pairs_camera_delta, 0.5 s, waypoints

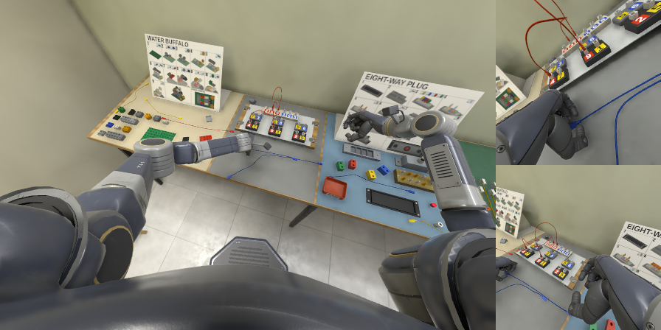R 360 -120 645, -50 38 78, 10 -87 49, 12, tips 17 28 107, 18 66 108, 6 43 74, -10 40 66, -21 39 60. L 7 -78 889, 0 49 87, -16 86 -49, 8, tips 18 -31 106, 18 -64 107, 6 -43 74, -10 -41 66, -21 -39 60. Base. Camera 730, 0 -49 -87

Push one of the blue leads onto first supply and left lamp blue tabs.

R: position x=+0 y=+0 z=+0 grip=+1 thumb thumb_x=+0 thumb_y=+0 thumb_z=+0 index index_x=+0 index_y=+0 index_z=+0 middle middle_x=+0 middle_y=+0 middle_z=+0 ring ring_x=+0 ring_y=+0 ring_z=+0 little little_x=+0 little_y=+0 little_z=-1 | L: position x=+0 y=+1 z=+1 grip=-8 thumb thumb_x=+0 thumb_y=-5 thumb_z=+0 index index_x=+1 index_y=+8 index_z=+0 middle middle_x=+0 middle_y=+0 middle_z=+1 ring ring_x=-1 ring_y=+0 ring_z=+0 little little_x=+0 little_y=+0 little_z=+0 | base forward=+0 left=+0 turn_left=+0.0
